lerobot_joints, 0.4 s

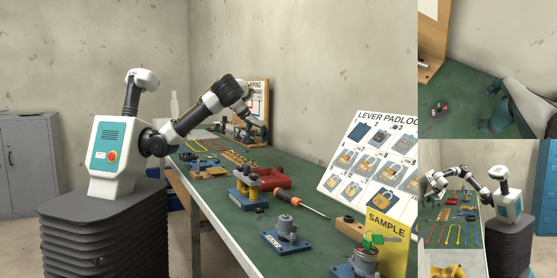R joints 21 129 100 -88 69 -96, 516 -458 82, 9 4 -100, 43 -90 1, 54, tips 15 12 125, 24 81 126, 6 81 125, -10 40 66, -21 39 60. Torso joints 72. Base. Camera -869 -804 365, 90 39 -19, 39 -92 -2
{"j1.pos": 21.0, "j2.pos": 129.2, "j3.pos": 99.6, "j4.pos": -88.1, "j5.pos": 68.5, "j6.pos": -96.4, "grip.pos": 56, "thumb_x.pos": 14.8, "thumb_y.pos": 12.2, "thumb_z.pos": 124.6, "index_x.pos": 23.6, "index_y.pos": 81.4, "index_z.pos": 125.5, "middle_x.pos": 6.4, "middle_y.pos": 81.4, "middle_z.pos": 125.1, "ring_x.pos": -9.9, "ring_y.pos": 40.5, "ring_z.pos": 65.9, "little_x.pos": -21.0, "little_y.pos": 39.1, "little_z.pos": 59.6, "t1.pos": 71.6, "forward.pos": 0.0, "left.pos": 0.0, "turn_left.pos": 0.0}

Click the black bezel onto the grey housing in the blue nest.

{"j1.pos": 17.3, "j2.pos": 131.4, "j3.pos": 99.1, "j4.pos": -80.5, "j5.pos": 52.7, "j6.pos": -110.5, "grip.pos": 56, "thumb_x.pos": 14.4, "thumb_y.pos": 11.9, "thumb_z.pos": 124.6, "index_x.pos": 23.7, "index_y.pos": 82.1, "index_z.pos": 125.5, "middle_x.pos": 6.4, "middle_y.pos": 81.8, "middle_z.pos": 125.1, "ring_x.pos": -10.0, "ring_y.pos": 40.4, "ring_z.pos": 66.2, "little_x.pos": -21.5, "little_y.pos": 39.3, "little_z.pos": 58.9, "t1.pos": 71.6, "forward.pos": 0.2, "left.pos": 0.1, "turn_left.pos": 0.0}
